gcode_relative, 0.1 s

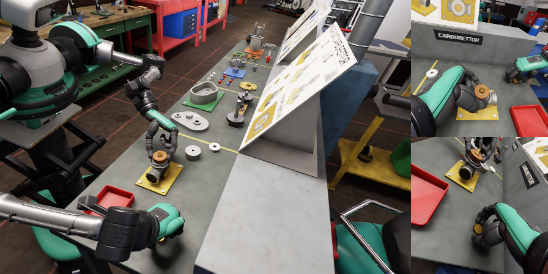R 637 -319 16, 0 -1 -100, 26 97 -1, 33, tips 15 23 124, 24 71 125, 7 71 125, -10 41 66, -21 39 60. L 564 -127 88, 11 -69 -72, -99 -15 0, 23, tips 15 -19 124, 15 -71 125, 6 -43 73, -10 -40 64, -21 -39 58. Camera 762 -558 537, -13 77 -62, 97 24 9

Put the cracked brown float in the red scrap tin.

T1 G91 G1 X0.0 Y0.0 Z0.0 A0.0 B0.0 C0.0 S33.3
T2 G91 G1 X-0.5 Y0.4 Z5.5 A0.0 B0.0 C0.0 S8.2
T2 M100 (thumb) 0.3 -1.3 0.5
T2 M100 (index) 0.3 2.5 -0.5
T2 M100 (middle) 0.0 -0.1 -1.6
T2 M100 (ring) 0.0 -0.5 -1.6
